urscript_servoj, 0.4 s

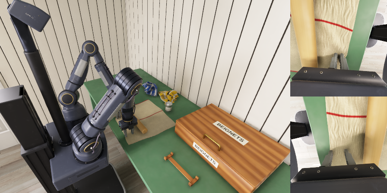R joints -8 39 14 128 -55 34 -19, 328 -95 16, 0 0 -100, 100 0 0, 38. L joints -16 38 2 127 -46 30 -28, 338 104 14, 0 0 -100, -100 -1 0, 8. Torso joints 488. Base. Camera 31 -784 794, 44 71 -55, 85 -53 -1
servoj([-0.1424, 0.6787, 0.2509, 2.2312, -0.9582, 0.6008, -0.3250]) # right
rq_move(167) # right
servoj([-0.2875, 0.6652, 0.0407, 2.2110, -0.7984, 0.5173, -0.4961]) # left
rq_move(235) # left
set_torso([0.488])
set_base([0.000, 0.000, 0.0000])

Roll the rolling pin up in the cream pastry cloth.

servoj([-0.1498, 0.6945, 0.2358, 2.2292, -0.9772, 0.5903, -0.3099]) # right
servoj([-0.2866, 0.6689, 0.0386, 2.2110, -0.8009, 0.5146, -0.4960]) # left
rq_move(241) # left
